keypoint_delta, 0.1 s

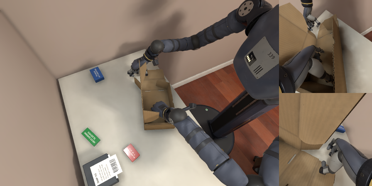R -11 755 574, 1 98 -17, -100 0 -6, 29, tips 16 17 107, 16 77 107, 6 43 74, -10 40 66, -22 39 59. L 110 764 330, -2 100 -1, 47 0 -88, 73, tips 15 13 123, 15 -106 124, 6 -43 74, -10 -40 66, -21 -39 60. Base. Camera 776, 0 85 52, 100 0 0

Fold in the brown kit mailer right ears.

R484501484494500501503500501t500500500i500500500m500500499r500500500l500500500 L499514499499498509513503482t500488503i502514504r500500500l500500500 B500500500
